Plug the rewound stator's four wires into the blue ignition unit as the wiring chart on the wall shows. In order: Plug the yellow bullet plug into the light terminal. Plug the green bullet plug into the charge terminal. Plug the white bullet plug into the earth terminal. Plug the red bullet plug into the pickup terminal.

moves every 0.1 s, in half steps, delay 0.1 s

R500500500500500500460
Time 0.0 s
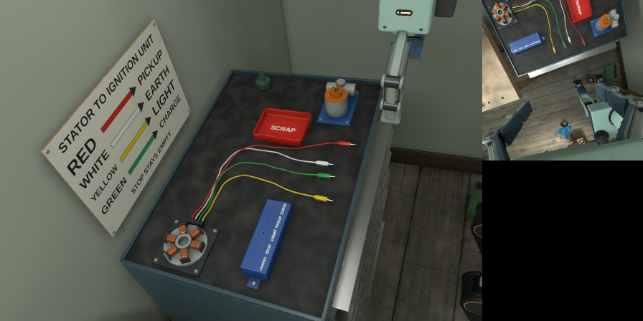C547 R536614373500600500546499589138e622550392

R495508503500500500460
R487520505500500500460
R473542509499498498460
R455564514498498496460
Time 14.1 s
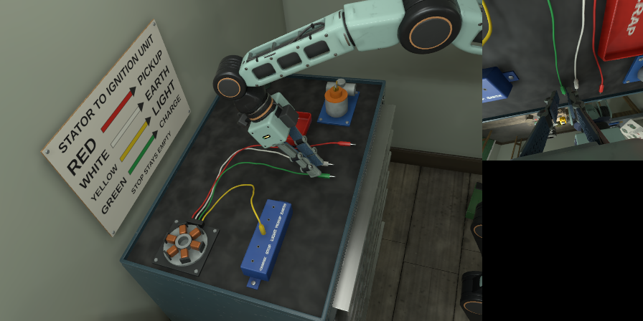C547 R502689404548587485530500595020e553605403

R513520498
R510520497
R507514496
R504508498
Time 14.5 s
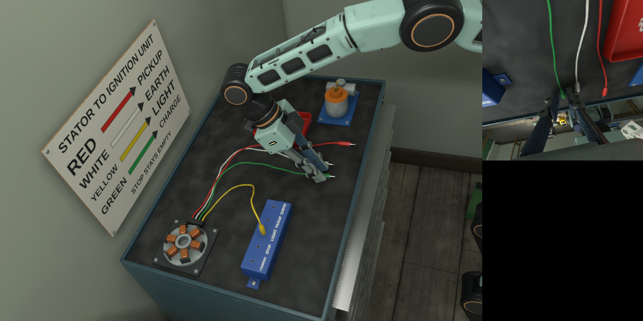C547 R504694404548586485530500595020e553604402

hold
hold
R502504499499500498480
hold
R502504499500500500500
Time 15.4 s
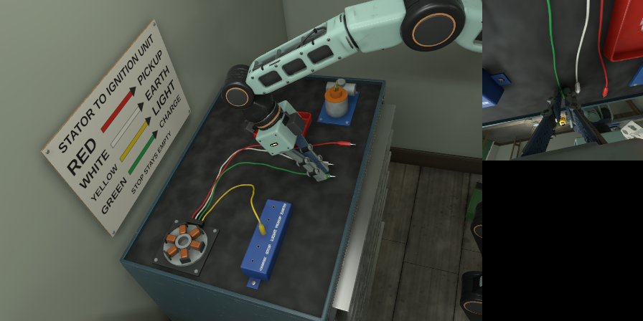C547 R505694404548587486529500596009e553604402

hold
R501492497502500504500
R499478494505502511500
R496460484511504521500
R490448471514506529500
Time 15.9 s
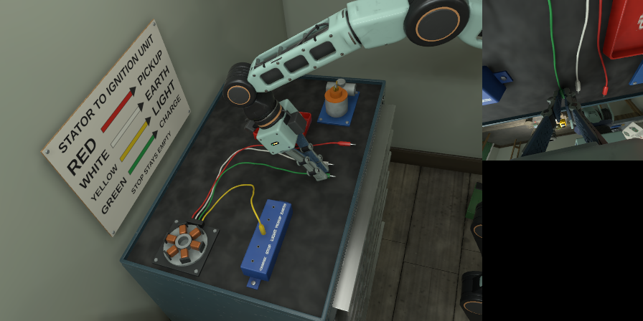C547 R504691403543589487531499595009e558594399

R484448459516506532500
R481454454516506532500
R478462448518506531500
R476468447518506531500
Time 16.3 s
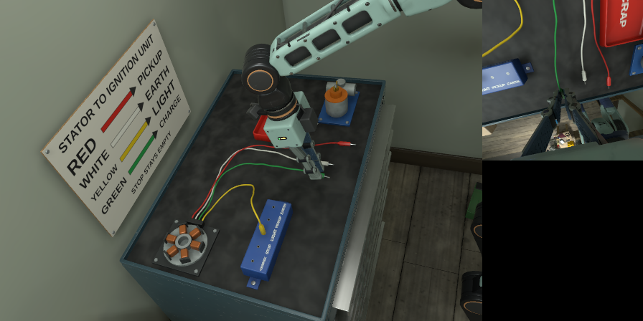C547 R501681395523597496535496594009e567581392

R473472442516506532500
R474474444516506532500
R473478442516508532500
R473484442516508532500
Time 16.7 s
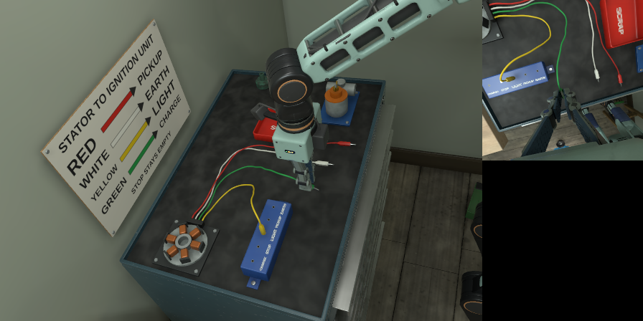C547 R496675383499600508541493591009e578572382

R471488443517506534500
R471488443517506534500e536498433
R471490443516506532500
R471496443518506531500
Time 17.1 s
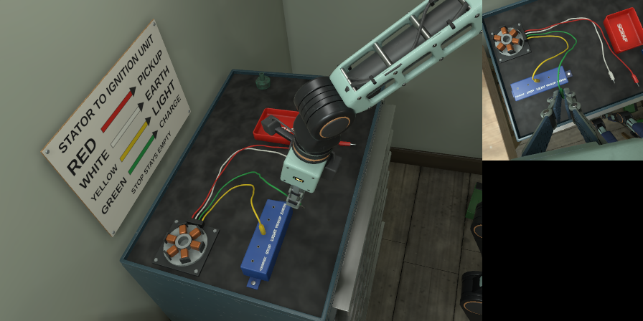C547 R489672371475595521547493588009e586569369

R468500445519506533500
R468502446517506534500
R468504449517506534500
R467506452517506534500
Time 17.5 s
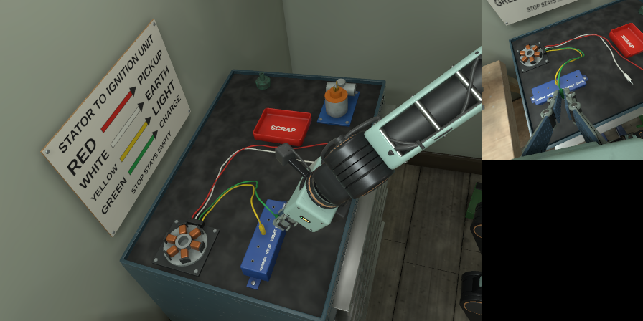C547 R482671357453581536554494584009e592577348

R464512455517506534500
R463516463516506532500
R462522470515506530500
R463526480514504527500
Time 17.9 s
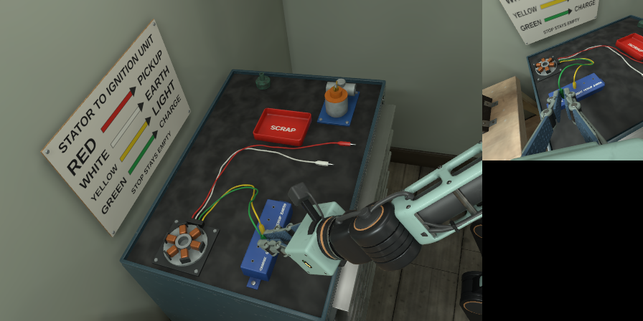C547 R474674348438562547559497581009e594593331

R472524494510502520500
R481518503505500511500
R491512505503500505500
R496506504
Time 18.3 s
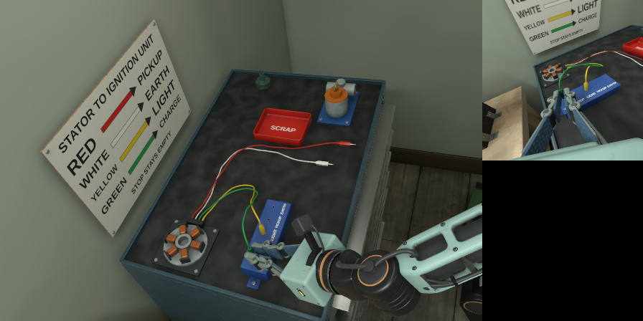C547 R468678347431551552560499580009e594604325

R499502503
hold
hold
hold
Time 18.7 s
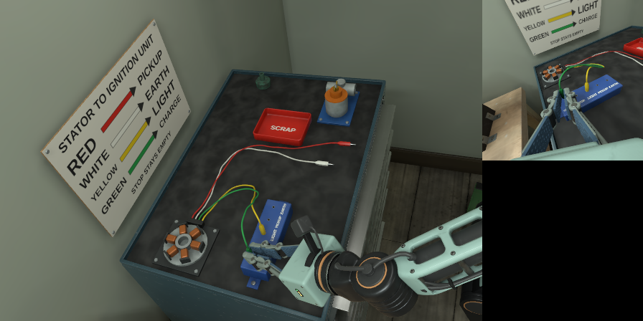C547 R468679347431550552560499580009e594604325

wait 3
R500502500
R498504501
R498506501
R498508501
R500508500
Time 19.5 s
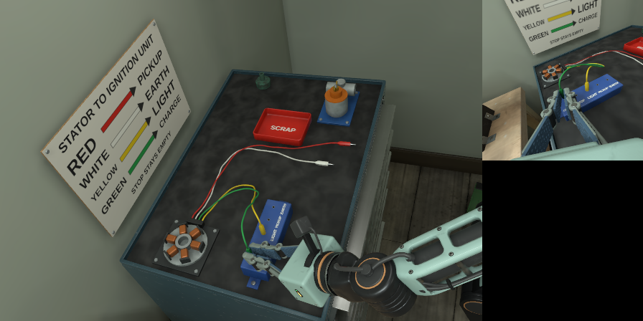C547 R468680347431551552560499580009e594604325

R500510500
R500510500
R500512500
R500512500
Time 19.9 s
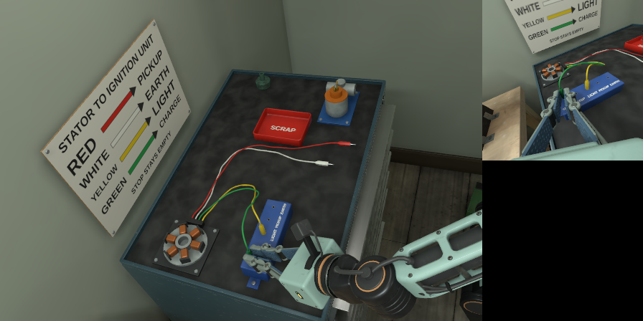C547 R468682347431550552560500580009e593606324

R500514500
R500518500
R500518500
R500520500
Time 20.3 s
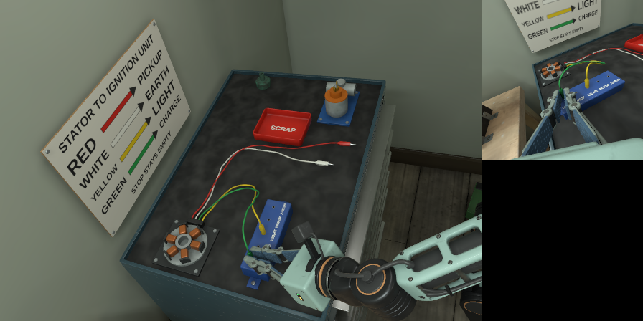C547 R468683347431550552560500580009e593607324

R500522500
R500522500
hold
R500514500
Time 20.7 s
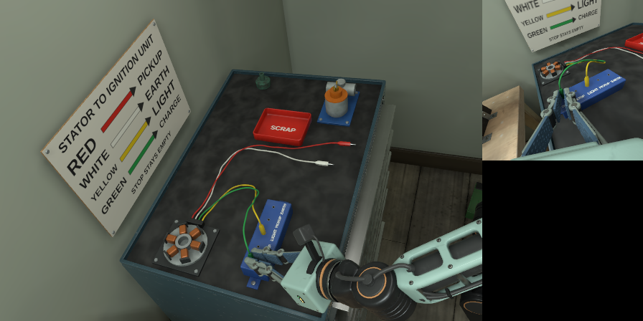C547 R468684347431549553560500580009e593609323

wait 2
R500508500
R500502500
R498500501
R498498501
hold
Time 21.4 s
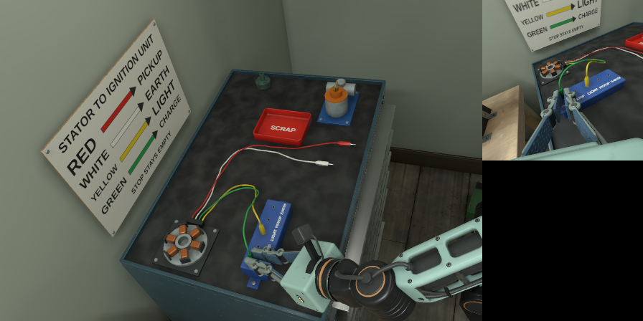C547 R468684347431550552560499580009e593608324

R500498500
hold
hold
R500500500500500500511
hold
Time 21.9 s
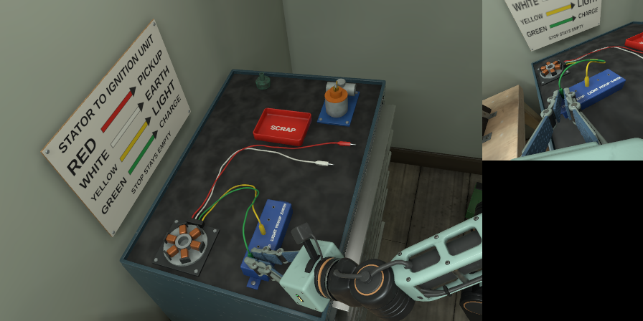C547 R468684347431551552560499580009e593607324

hold
R502500499
R511494495499500498500
R524484495496500493500
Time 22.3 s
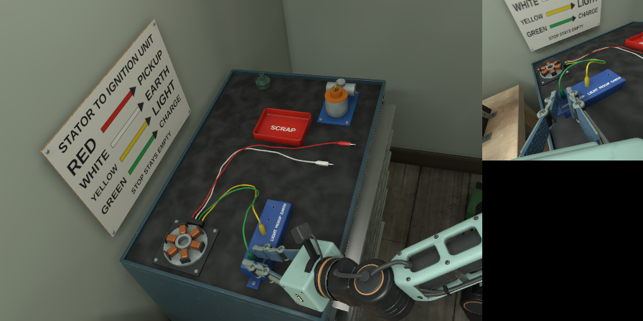C547 R468684347432551552560499580020e593607324

R541474506491498482500
R549470522484496472500
R546474537482494469500
R540480549483494466500
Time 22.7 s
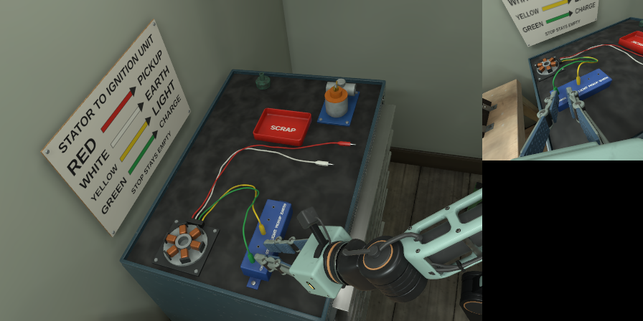C547 R477679349439564546558498581020e595587335

R536488554482496464500
R531490556480496465500
R526492561481494467500
R526494565483494466500
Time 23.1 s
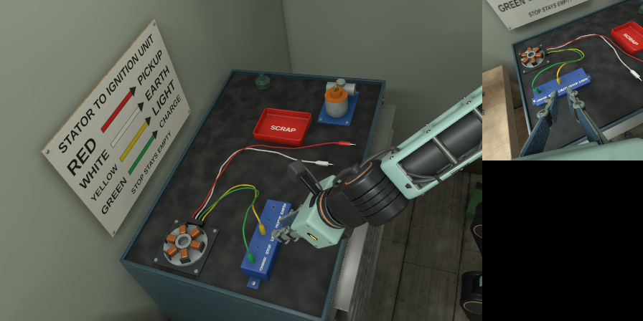C547 R484676361455583534554495584020e590573356

R524498566483494466500
R523500567481496467500
R519502569480496465500
R518504567481494467500
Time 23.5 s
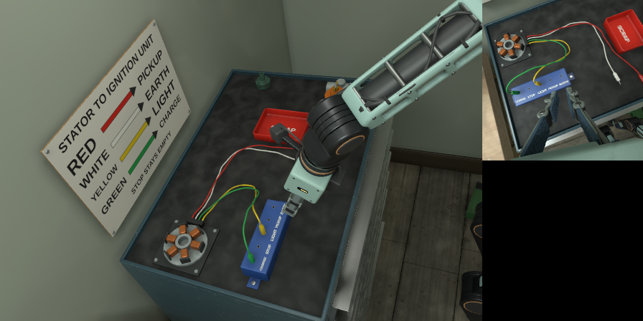C547 R489676373473594522550493587020e585569370

R519508569481494467500
R519508569481494467500
R518512571481494467500
R517516570483494466500
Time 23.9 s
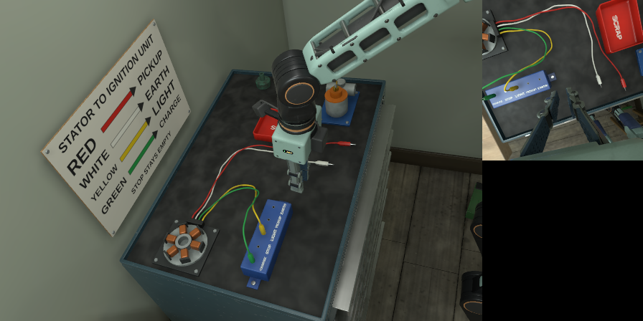C547 R494677390500600506543495590020e574574388

R515518566484494468500
R515520566484496468500
R517524565481496467500
R515526557482494469500
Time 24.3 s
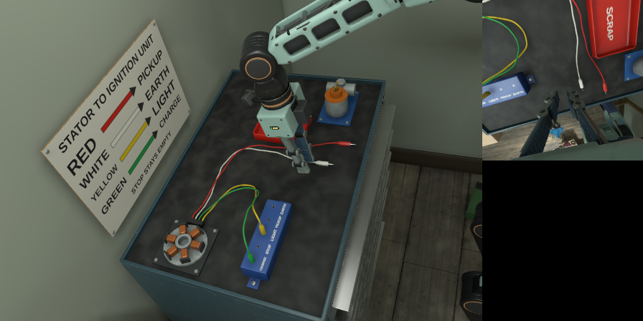C547 R498681405524597493539496592020e562587400

R514528546485494470500
R514526531487496475500
R511520517492498484500
R508514507495498489500
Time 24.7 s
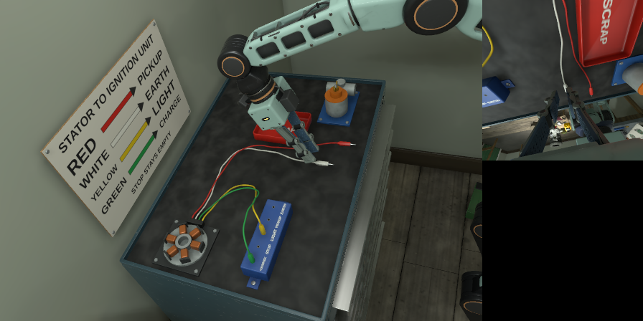C547 R501686414544588484535500594020e554604408

hold
hold
hold
hold
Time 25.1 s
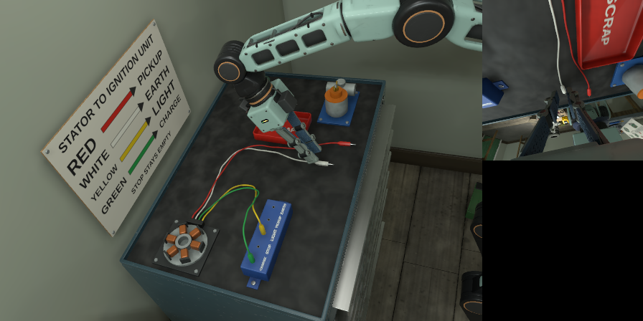C547 R502688414547587482534500594020e553606409

hold
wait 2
R502506499
R504512500
R509516500
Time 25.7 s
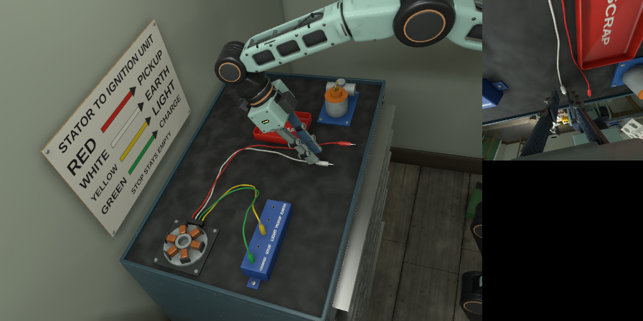C547 R502689414547587483534500594021e553606409

R513520498502500499500
R512522496
R509520495
R507512496
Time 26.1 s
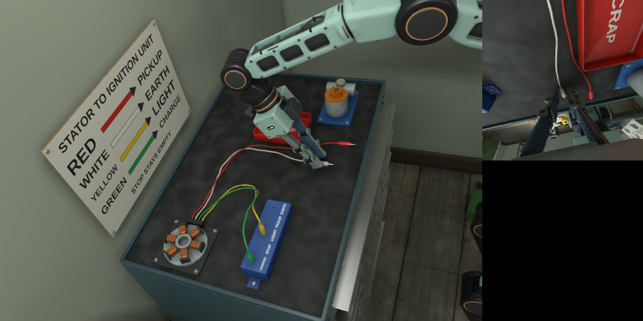C547 R504693414547587483534499594020e553605408

R505508497
hold
hold
R502504499500500500490
